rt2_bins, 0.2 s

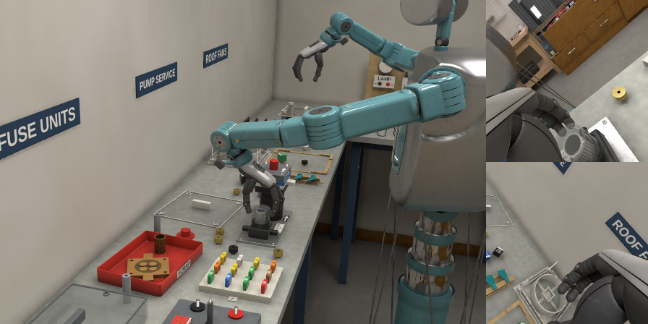R 473 -340 345, 0 0 -100, 97 26 0, 36, tips 14 21 124, 24 72 125, 6 73 125. L 487 293 83, -1 2 -100, 100 8 -1, 50, tips 16 -14 124, 24 -79 125, 7 -79 125. Base. Camera 190 1695 699, 23 -92 -32, -97 -26 4

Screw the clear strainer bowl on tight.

0 128 128 128 128 128 128 159 128 128 128 128 128 128 128 128 128 128 128 127 129 126 212 121 128 128 128 128 127 128 128 128 128 128 128 128
